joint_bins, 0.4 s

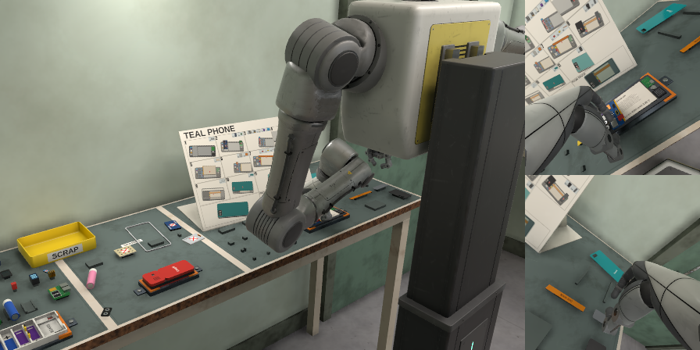R joints 3 86 -60 117 -7 -32 97, 424 -466 98, 0 0 -100, 100 -4 0, 8, tips 17 33 123, 18 68 124, 7 47 80, -11 44 71. L joints 16 5 -76 102 -11 -95 78, 362 -104 36, -16 0 -99, -99 4 16, 13, tips 16 -30 122, 18 -72 124, 7 -47 80, -11 -44 71. Torso joints 899. Base. Camera -518 901 697, 69 -62 -37, -66 -75 2

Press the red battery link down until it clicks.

128 128 128 128 128 128 128 21 128 128 128 128 128 128 128 128 128 128 128 128 129 123 128 118 128 133 130 33 128 128 128 128 128 128 128 128 128 128 128 128 128 128 128 128
